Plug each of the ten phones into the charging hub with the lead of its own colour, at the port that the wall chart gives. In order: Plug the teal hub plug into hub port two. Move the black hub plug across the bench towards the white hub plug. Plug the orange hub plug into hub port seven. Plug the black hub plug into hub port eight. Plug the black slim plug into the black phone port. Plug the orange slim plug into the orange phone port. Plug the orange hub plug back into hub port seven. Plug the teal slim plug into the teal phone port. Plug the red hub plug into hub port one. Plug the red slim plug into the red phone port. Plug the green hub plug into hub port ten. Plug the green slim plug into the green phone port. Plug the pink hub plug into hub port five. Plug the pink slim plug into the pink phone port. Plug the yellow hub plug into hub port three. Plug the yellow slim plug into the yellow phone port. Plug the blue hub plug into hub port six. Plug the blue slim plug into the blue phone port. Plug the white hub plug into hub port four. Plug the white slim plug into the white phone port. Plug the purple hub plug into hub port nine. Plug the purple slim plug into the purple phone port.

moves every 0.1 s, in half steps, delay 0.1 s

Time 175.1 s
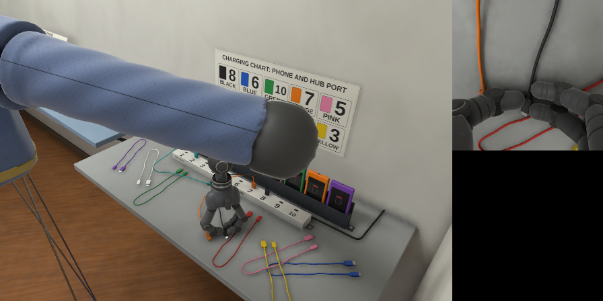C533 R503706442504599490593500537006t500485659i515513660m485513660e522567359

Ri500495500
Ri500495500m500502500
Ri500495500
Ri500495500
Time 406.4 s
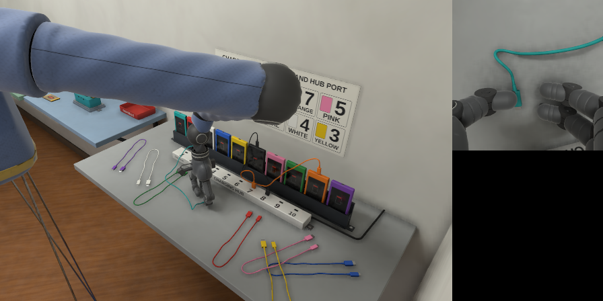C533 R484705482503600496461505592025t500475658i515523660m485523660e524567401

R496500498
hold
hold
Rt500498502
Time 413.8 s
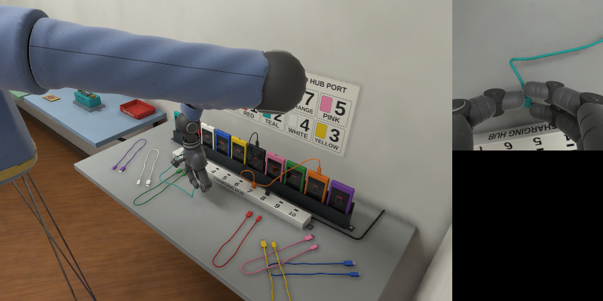C533 R480691486510599506450499587001t500485660i515504660m485513661e525561400

R458454589567512507500t500512492i500492495e495538381
R462460586567518507500t500513492i500491495m500489494e487560383
R464464581563528510500e482572396
R466468577559538517500e476580416
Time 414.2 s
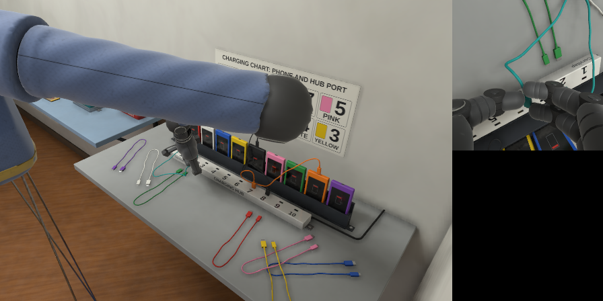C533 R472682506508588547461460583000t500485660i515502659m485513660e525566383

R467470573558544523500e471588429
R470474570557550529500e466596449
R468474569556554535500t500511493m500497500
R468474569553554541500i500492496m500498500
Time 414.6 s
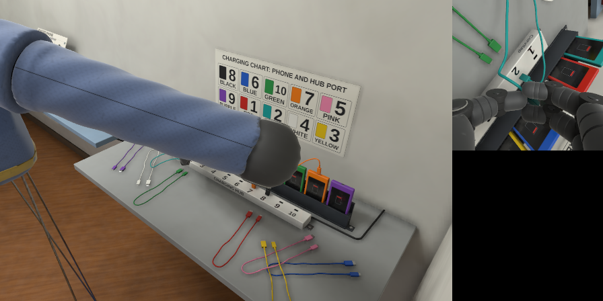C533 R466675522515567572497427568000t500488659i515503658m485503655e520582372

R470474570553554545500t500512492e449622513
R471472573554556551500m500498500e439632532
R467472576557558554500e424644551
R467472576559556555500e410646567
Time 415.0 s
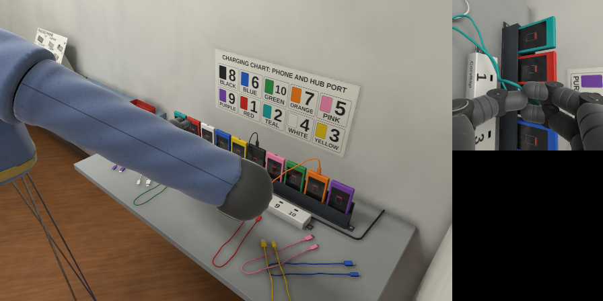C533 R461669538527547584546417531000t500488659i515503659m485502656e511606376

R469472577560554556500e398644581
R472472576559550555500i500491496m500498499e391634586
R470472575557548554500e383624591
R472472576555544553500e379608595
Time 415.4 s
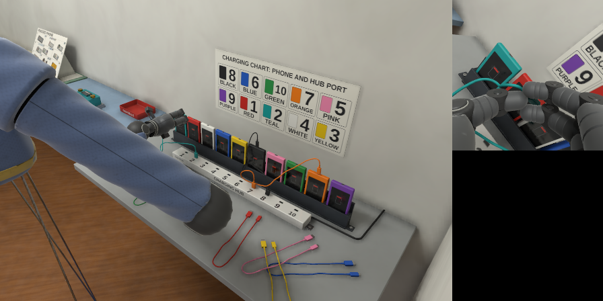C533 R456662554543527586578441479000t500488659i515503659m485502656e492633392

R473470579553542552500e375594602
R476470580549540548500e370584599
R481476581541534541500e360578587
R489484569528526532500e385556571
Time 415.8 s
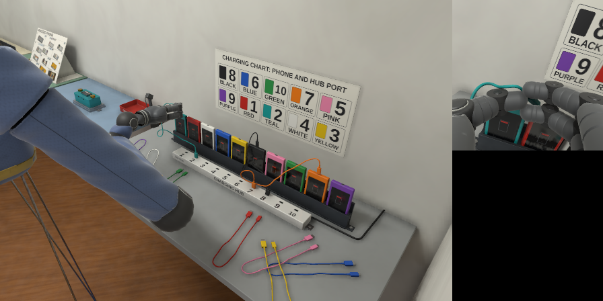C533 R452656570559516579581486443000t500488659i515503659m485502656e468652412

R496496548514514517500
R502502526504506505500
R501504510t500511493
Rt500508495i500494498m500501501
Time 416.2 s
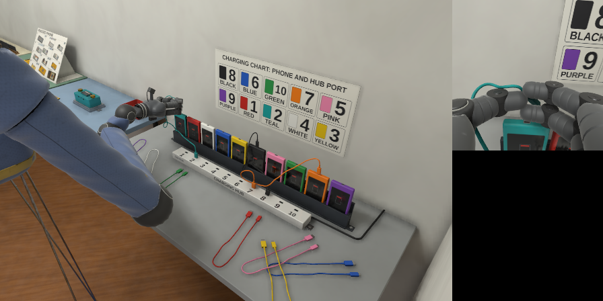C533 R453655579564516575576500435000t500488659i515503659m485502656e453659422

Rt500506496i500496499m500503502
hold
hold
R490498490
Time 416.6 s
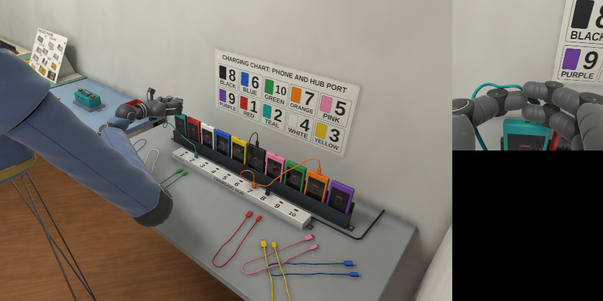C533 R452655579564516575576500435000t500488660i515503659m485504658e452659422

R480498478t500505496e477518476
R467498457i500496499e443542450
R454498438t500505497m500501501e421554431
R447498423503498499500e440544423
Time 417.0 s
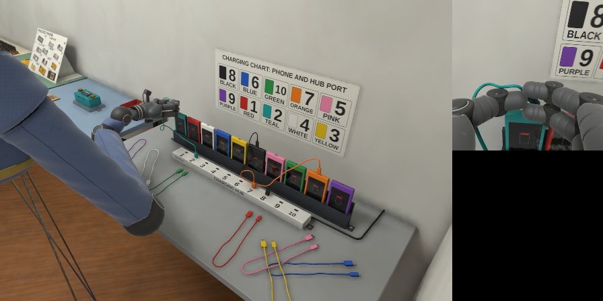C533 R448655573564516575576500435000t500488660i515503659m485504658e447663417

R451498416502496501500e467528420
R463502409499492502500t500506496e476522395
R476502407498486504500m500499499e497510377
R491502408494480503500i500495498e531492366
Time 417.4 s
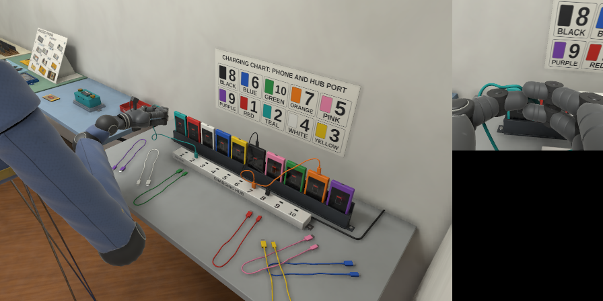C533 R439656555560518578579501439000t500488660i515503659m485505659e437671399

R503500412492476502500t500507495
R508502420490474501500e583454370
R510502428489474499500e577446373
R510502432490474497500e586432381
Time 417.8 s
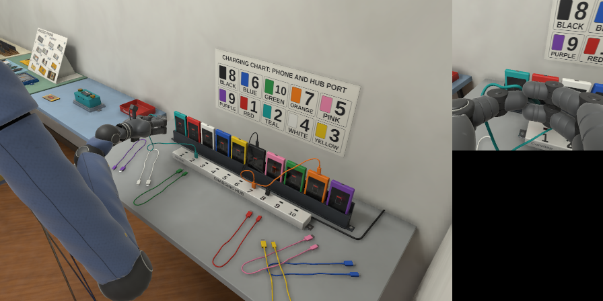C533 R440656537546524585588499453000t500488660i515503659m485504658e446666372

R511502435490472497500
R512502436489472496500
R515504435487472495500
R517506436487470495500
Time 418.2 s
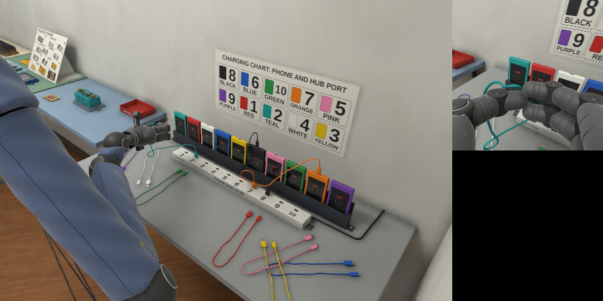C533 R442657523531529591595493470000t500488660i515503659m485504658e465651350

R521510436485470494500
R529512436483468493500e602352426
R536518435480468491500e593348430
R544522433475468491500e581348440
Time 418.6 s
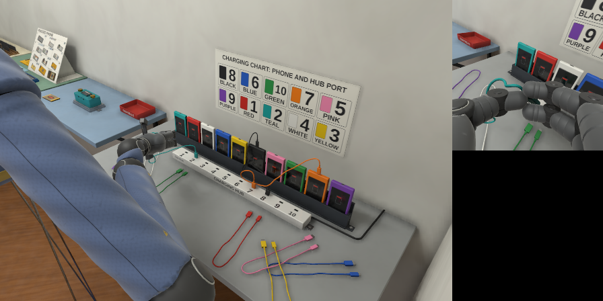C533 R447659510514538592599486491000t500488660i515503659m485504658e484627334

R546524434473468492500e566358452
R547526435468470492500
R548526438465472492500
R546524441461476492500
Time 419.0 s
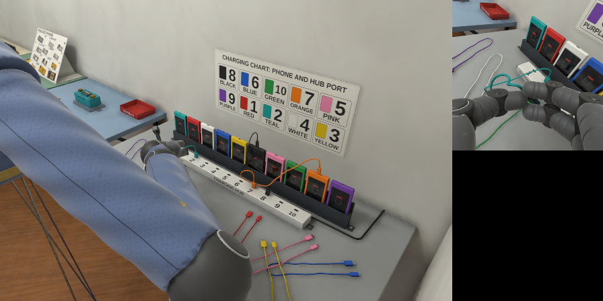C533 R455665496498554584597480515000t500488660i515503659m485504658e497600324

R545524443458480493500
R542524445456482494500
R542524445456484494500
R542524445454488493500
